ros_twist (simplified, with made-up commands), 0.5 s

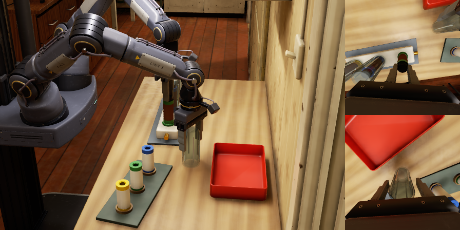R 576 -257 80, 0 1 -100, -50 -87 0, 74. L 481 -81 152, 0 0 -100, -26 -97 0, 26. Base. Camera 700 -1549 839, -12 88 -46, 99 13 -1

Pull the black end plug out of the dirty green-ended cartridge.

right_twist: {linear: {x: 0.000, y: 0.000, z: 0.000}, angular: {x: 0.00, y: 0.00, z: 0.00}}
right_gripper: {position: 0.074}
left_twist: {linear: {x: 0.000, y: -0.001, z: 0.045}, angular: {x: 0.00, y: 0.00, z: 0.00}}
left_gripper: {position: 0.000}
cmd_vel: {linear: {x: 0.000, y: 0.000}, angular: {z: 0.000}}
